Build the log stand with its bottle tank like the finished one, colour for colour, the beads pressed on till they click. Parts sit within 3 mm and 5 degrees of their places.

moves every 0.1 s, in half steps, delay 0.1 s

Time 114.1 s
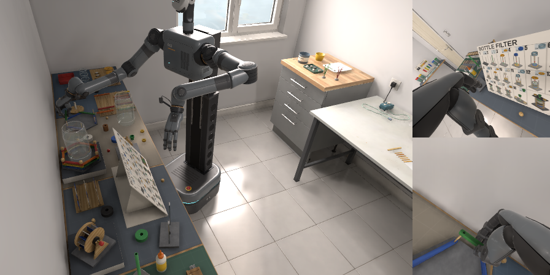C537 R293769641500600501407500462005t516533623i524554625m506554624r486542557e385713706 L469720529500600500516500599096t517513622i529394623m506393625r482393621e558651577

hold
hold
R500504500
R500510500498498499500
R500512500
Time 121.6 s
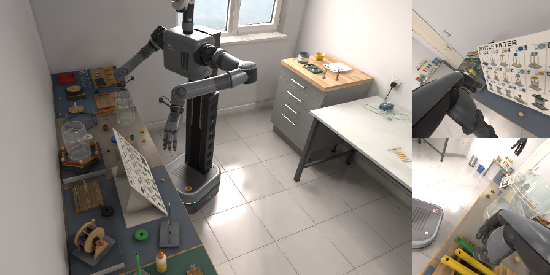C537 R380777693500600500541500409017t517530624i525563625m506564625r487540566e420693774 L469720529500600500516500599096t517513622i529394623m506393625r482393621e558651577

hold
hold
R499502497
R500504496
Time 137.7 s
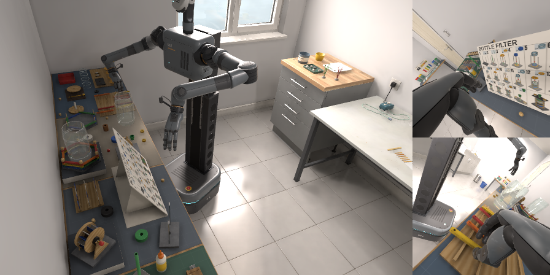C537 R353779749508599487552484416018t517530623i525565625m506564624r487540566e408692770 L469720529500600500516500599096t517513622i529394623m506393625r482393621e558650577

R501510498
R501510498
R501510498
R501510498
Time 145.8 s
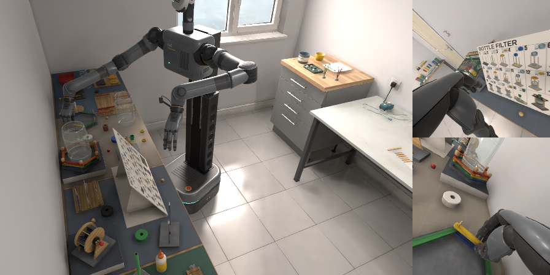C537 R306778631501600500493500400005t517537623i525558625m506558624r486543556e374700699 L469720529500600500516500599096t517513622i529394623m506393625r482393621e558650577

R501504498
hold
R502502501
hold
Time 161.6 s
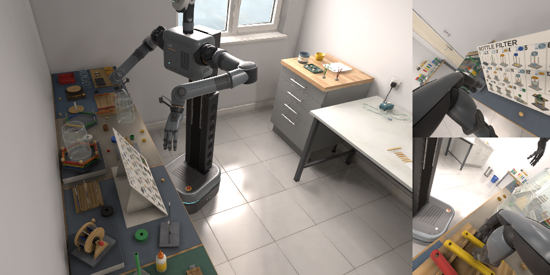C537 R377783695500600500560500420019t517529623i525564625m506565624r487540567e410693771 L470720529500600500516500599096t517513622i529394623m506393625r482393621e558651577

Rt500504500i499494500m500495500
Rt500504500i499494499m500495500
Rt500504500i499493499m500495500
Rt500499500i500498500m500499500
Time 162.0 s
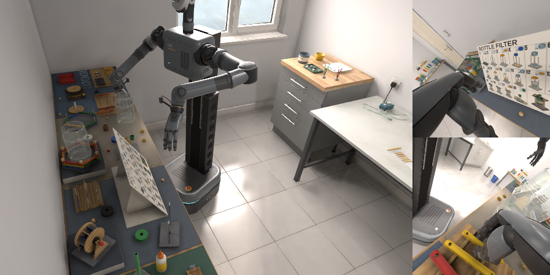C537 R377783695500600500560500420009t517533624i525559625m506559625r487540567e410693771 L470720529500600500516500599096t517513622i529394623m506393625r482393621e558651577

Rt501514495i499493497m500494496r500500499
Rt503528488i499487494m500488493r500500497
Rt505537481i499482491m500484490
Rt505535482m500484491r500500497
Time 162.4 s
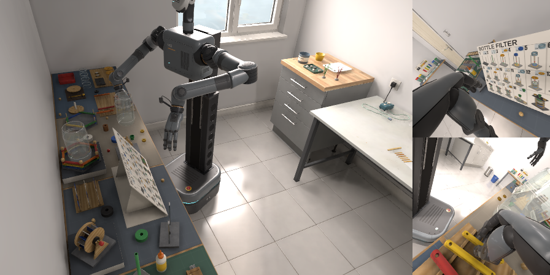C537 R377783696500600500560500420006t517535623i524557624m506557624r487540565e410693771 L470720529500600500516500599096t517513622i529394623m506393625r482393621e558651577

Ri498481492r500500497
Rt506534483r500500497
Rr500500497
hold
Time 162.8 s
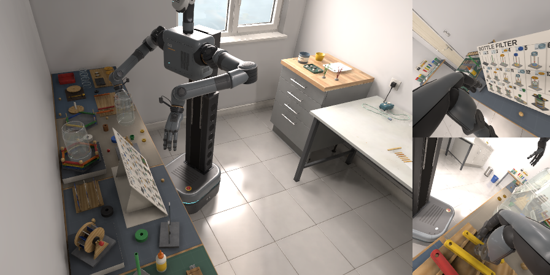C537 R377783696500600500560500420005t516536623i524557625m506557624r487540561e410693771 L470720529500600500516500599096t517513622i529394623m506393625r482393621e558651577

Rr500501497
hold
hold
R500484500r500501499
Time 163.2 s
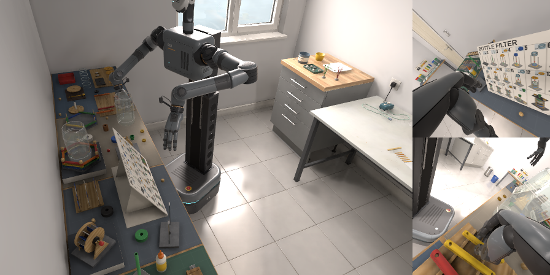C537 R377783696500600500560500420005t516536623i524557625m506557624r487541558e410693771 L469720529500600500516500599096t517513622i529394623m506393625r482393621e558651577

R500462500
R495434497499506502500
R487418494499514502500
R478436490500524500500
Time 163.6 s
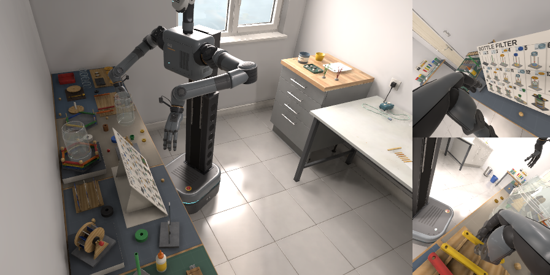C537 R376775695499600500558500419005t516536623i524557625m506557624r487542557e411689773 L469720529500600500516500599096t517513622i529394623m506393625r482393621e558651577

R468464487499534497500
R460484484498538499500
R458494485500538500500
R459498486500538500500
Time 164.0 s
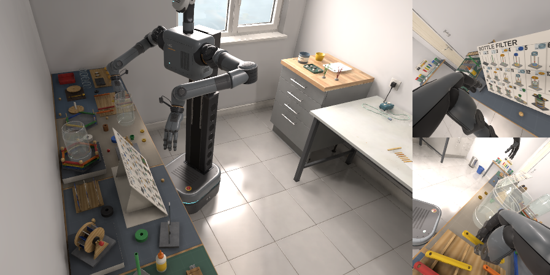C537 R370765693500600500539500408005t516536623i524557625m506557624r487542557e413687775 L470720529500600500516500599096t517513622i529394623m506393625r482393621e558651577

R462500485499538502500
R465500484499538502500
R462498485499538502500
R460500484499538502500
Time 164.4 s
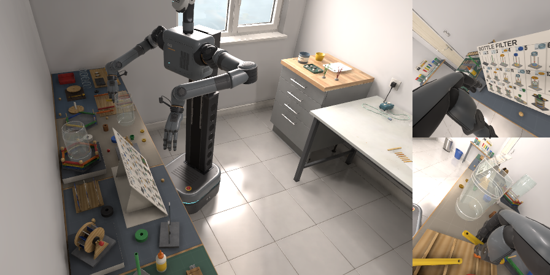C537 R361765689500600500511500401005t516536623i524557625m506557624r487542557e414690774 L470720529500600500516500599096t517513622i529394623m506393625r482393621e558651577

R462500485500540500500
R462500485500538500500
R462500485499538502500
R462500485499538502500
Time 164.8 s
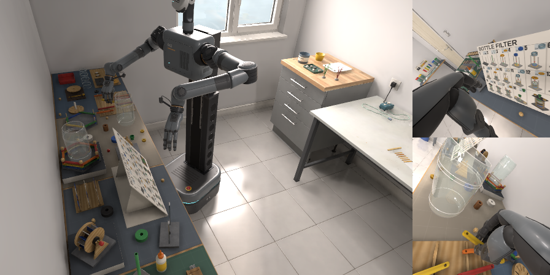C537 R352765686500600500482500402005t516536623i524557625m506557624r487542557e414695771 L469720529500600500516500599096t517513622i529394623m506393625r482393621e558651577

R462498485499538502500
R462500485500538500500
R462500485500540500500
R462500485499540502500t507534483i498480491m500484492r500501499
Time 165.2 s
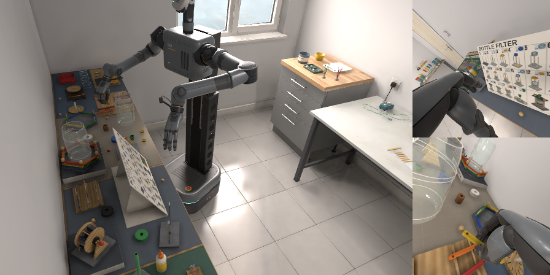C537 R344765682500600500454500411005t516536623i524557625m506557624r487542557e416702766 L470720529500600500516500599096t517513622i529394623m506393625r482393621e558651577

R464500486499538502500
R464500486500538500500
R462500485500538500500
R462500485500538500500
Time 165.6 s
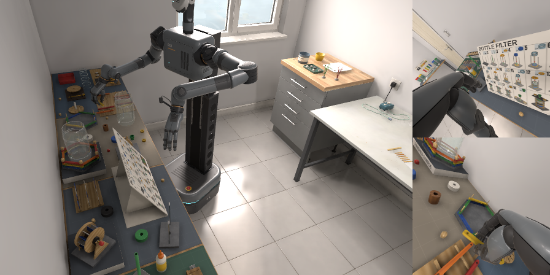C537 R336765679500600500430500428005t517536623i524557625m506556624r486543556e417712758 L470720529500600500516500599096t517513622i529394623m506393625r482393621e558651577

R463500483500538500500
R463500483500538500500
R462500485501538503500
R462500485501538503500
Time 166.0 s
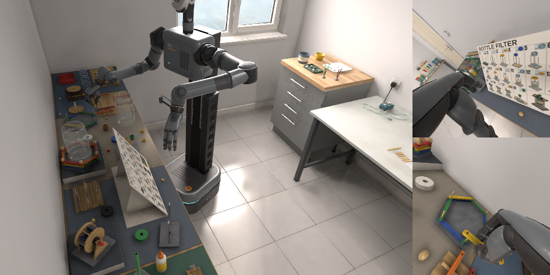C537 R327765676500600499413500452005t517536623i524557625m506556624r486543556e416720747 L469720529500600500516500599096t517513622i529394623m506393625r482393621e558651577

R462500485500538500500
R462498485500538500500
R462498485500538500500
R463500483500538500500
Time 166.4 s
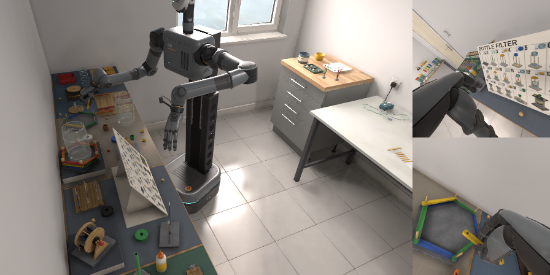C537 R319765672500600499402500479005t517536623i524557625m506556624r486543556e412724734 L470720529500600500516500599096t517513622i529394623m506393625r482393621e558651577

R462500485502538501500
R462500485502538501500
R463498483499538502500
R463498483499538502500
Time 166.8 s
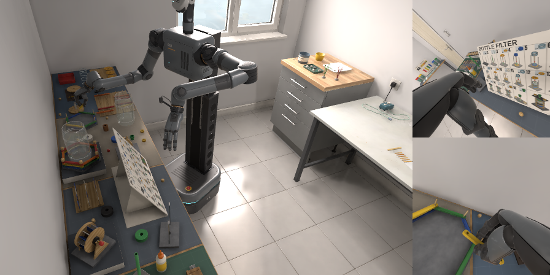C537 R310765669500600500400500508005t517536623i524557625m506556624r486543556e407726721 L470720529500600500516500599096t517513622i529394623m506393625r482393621e558651577

R462500485500538500500
R462500485500538500500
R462500485500538500500
R462500485500538500500
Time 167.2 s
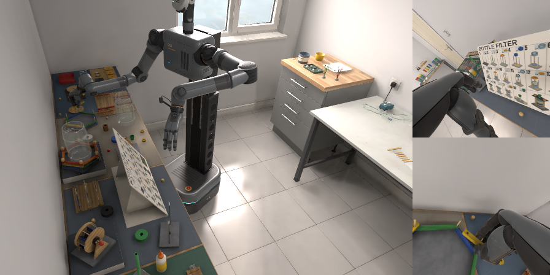C537 R302765665500600499407500536004t517536623i524557625m506556624r486543556e399723708 L469720529500600500516500599096t517513622i529394623m506393625r482393621e558651577

R467502486500534500500
R476512489502524501500
R486520496502514501500
R496514500
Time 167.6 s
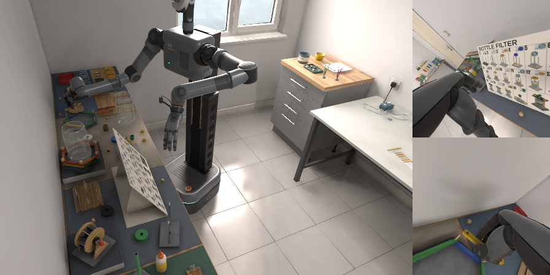C537 R295766662500600500418500558004t517536623i524557625m506556624r486543556e392717696 L469720529500600500516500599096t517513622i529394623m506393625r482393621e558651577

hold
hold
R500502500
R498504499t505534483i498479490m500485492
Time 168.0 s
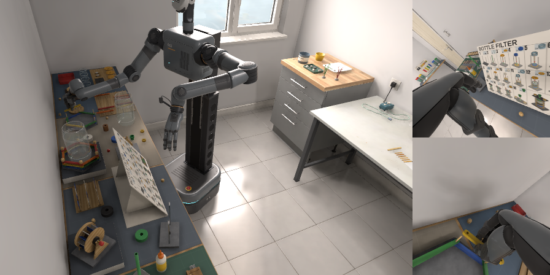C537 R294768662499600500420499560004t517536623i524557625m506556624r486543556e391716695 L470720529500600500516500599096t517513622i529394623m506393625r482393621e558651577

R498508496497498501500
R498510496497496501500
R498510499500496500500
R498510499500496500500
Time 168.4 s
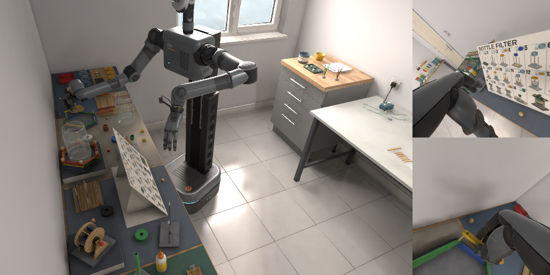C537 R293770662499600499419500558004t517536623i524557625m506556624r486543556e391716695 L469720529500600500516500599096t517513622i529394623m506393625r482393621e558651577

R499510497
R500510500
R500510500
R500510500
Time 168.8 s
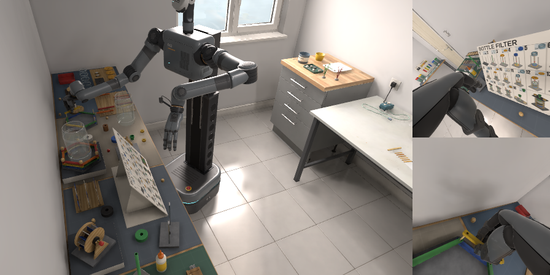C537 R293772661499600499418500557004t517536623i524557625m506556624r486543556e391716695 L469720529500600500516500599096t517513622i529394623m506393625r482393621e558651577

R500510500
R500510500
R500512500
R500512500
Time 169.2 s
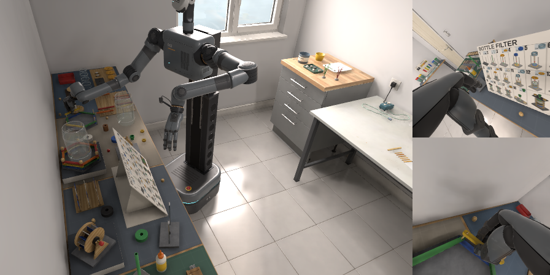C537 R293774661499600499418500557004t517536623i524557625m506556624r486543556e391716694 L470720529500600500516500599096t517513622i529394623m506393625r482393621e558651577

R500510500
R502510501
R502510501
R500510500
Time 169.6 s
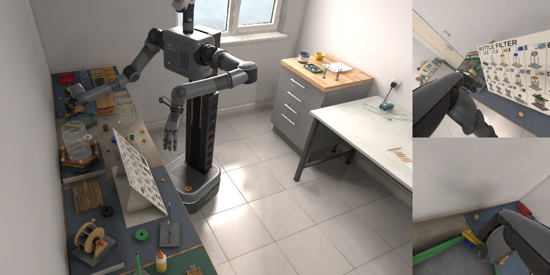C537 R293776661499600499418500557004t517536623i524557625m506556624r486543556e391716694 L470720529500600500516500599096t517513622i529394623m506393625r482393621e558651577

R500510500
R500510500
R499508502
hold
